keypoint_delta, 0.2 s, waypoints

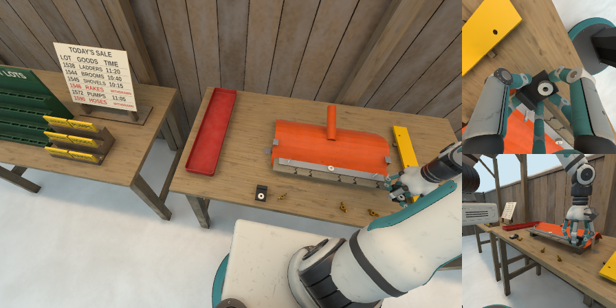R 611 728 288, 0 100 0, -98 0 19, 41, tips 0 -33 146, 37 -12 146, 15 21 146, -15 21 145, -35 -11 146. Base. Camera 833, 0 85 53, 100 0 0

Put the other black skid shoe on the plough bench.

R514531461487501501515501495t500513495i483503494m494486493r505487494l517504494 B500500500
